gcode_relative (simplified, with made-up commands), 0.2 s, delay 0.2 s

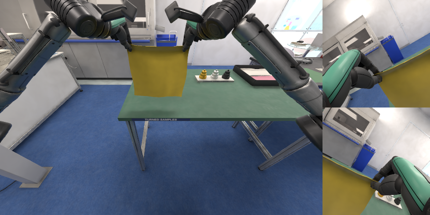R 650 -88 300, 57 12 -81, 82 -3 57, 0, tips 16 42 124, 16 53 126, 6 45 63, -10 43 56, -22 42 51. L 654 123 303, 57 -16 -81, -82 2 -58, 0, tips 14 -39 125, 17 -51 125, 6 -45 62, -10 -43 56, -22 -42 51. Base. Head 0 28. Camera 190 3 396, 75 0 -66, 0 -100 0

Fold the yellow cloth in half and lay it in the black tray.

M100 (base) 8.8 -23.8 0.0
